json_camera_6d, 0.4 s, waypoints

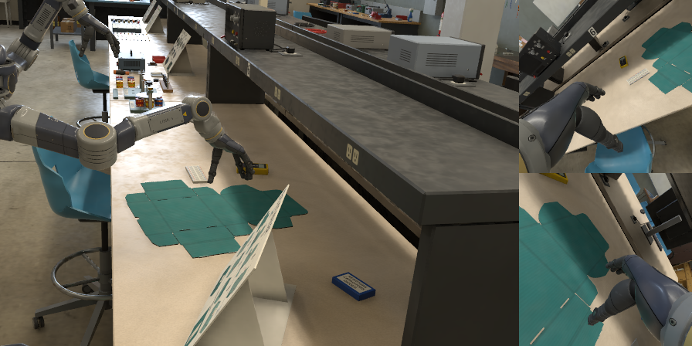R -92 13 1712, -1 98 19, 80 -10 58, 96, tips 15 -12 123, 21 106 124, 4 106 125, -13 107 122, -28 104 102. L -557 -413 2036, -7 94 33, -94 5 -34, 96, tips 15 12 123, 21 -106 124, 4 -106 125, -13 -107 122, -28 -104 102. Base. Camera 1623, 7 -94 -33
{"right": {"position": [-0.092, 0.013, 1.712], "rotation": [-0.593, -0.163, 0.788, 0.805, -0.103, 0.584], "gripper": 0.096, "thumb": [0.015, -0.012, 0.123], "index": [0.021, 0.106, 0.124], "middle": [0.004, 0.106, 0.125], "ring": [-0.013, 0.107, 0.122], "little": [-0.028, 0.104, 0.102]}, "left": {"position": [-0.557, -0.413, 2.036], "rotation": [0.332, 0.334, -0.882, -0.941, 0.047, -0.336], "gripper": 0.096, "thumb": [0.015, 0.012, 0.123], "index": [0.021, -0.106, 0.124], "middle": [0.004, -0.106, 0.125], "ring": [-0.013, -0.107, 0.122], "little": [-0.028, -0.104, 0.102]}, "base": [0.000, 0.000, 0.000]}

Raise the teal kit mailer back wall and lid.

{"right": {"position": [-0.099, 0.115, 1.645], "rotation": [-0.429, -0.327, 0.842, 0.880, 0.060, 0.472], "gripper": 0.096, "thumb": [0.015, -0.012, 0.123], "index": [0.021, 0.106, 0.124], "middle": [0.004, 0.106, 0.125], "ring": [-0.013, 0.107, 0.122], "little": [-0.028, 0.104, 0.102]}, "left": {"position": [-0.557, -0.413, 2.036], "rotation": [0.332, 0.334, -0.882, -0.941, 0.048, -0.336], "gripper": 0.096, "thumb": [0.015, 0.012, 0.123], "index": [0.021, -0.106, 0.124], "middle": [0.004, -0.106, 0.125], "ring": [-0.013, -0.107, 0.122], "little": [-0.028, -0.104, 0.102]}, "base": [0.000, 0.000, 0.000]}
